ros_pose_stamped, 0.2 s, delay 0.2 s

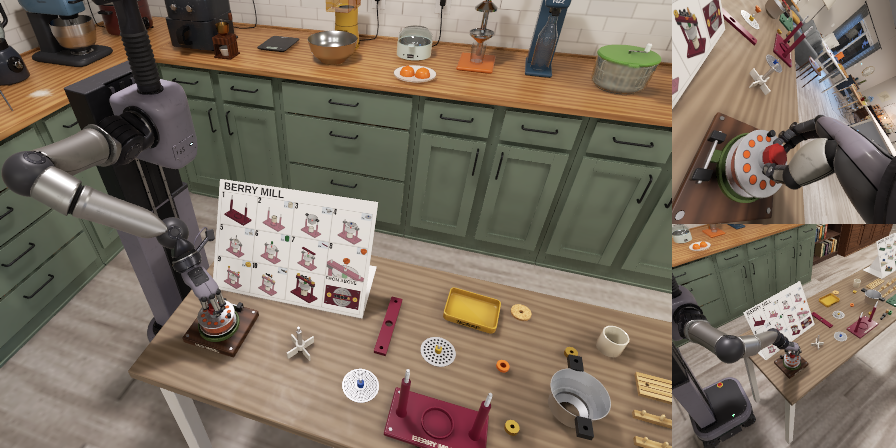R 454 -330 95, 0 -1 -100, 94 -35 0, 23, tips 14 21 104, 21 56 105, 5 57 105, -8 36 46. Base. Camera 1037 -807 921, -36 68 -64, 89 46 -1
pose: {position: {x: 0.4541, y: -0.3296, z: 0.0948}, orientation: {x: 0.822, y: 0.569, z: -0.004, w: 0.001}}
gripper: {position: 0.0232}
thumb: {thumb_x: 0.0135, thumb_y: 0.0206, thumb_z: 0.1044}
index: {index_x: 0.0206, index_y: 0.0560, index_z: 0.1051}
middle: {middle_x: 0.0052, middle_y: 0.0567, middle_z: 0.1049}
ring: {ring_x: -0.0083, ring_y: 0.0358, ring_z: 0.0465}
base: {forward: 0.0000, left: 0.0000, turn_left: 0.000}

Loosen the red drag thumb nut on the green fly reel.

pose: {position: {x: 0.4541, y: -0.3302, z: 0.0949}, orientation: {x: 0.800, y: 0.600, z: 0.002, w: 0.002}}
gripper: {position: 0.0085}
thumb: {thumb_x: 0.0135, thumb_y: 0.0412, thumb_z: 0.0978}
index: {index_x: 0.0188, index_y: 0.0463, index_z: 0.1020}
middle: {middle_x: 0.0053, middle_y: 0.0476, middle_z: 0.1015}
ring: {ring_x: -0.0083, ring_y: 0.0359, ring_z: 0.0464}
